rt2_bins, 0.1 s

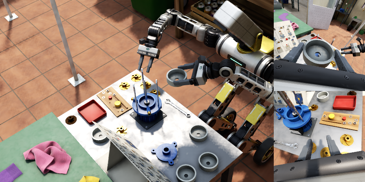R 469 -319 141, 69 33 -64, 43 -90 0, 40. L 526 17 363, 55 -76 -33, -81 -58 0, 85. Base. Camera 1283 850 1438, -38 -59 -71, -78 62 -10

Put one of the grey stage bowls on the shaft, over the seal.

0 127 113 116 129 128 133 163 135 111 123 128 128 123 71 128 128 128
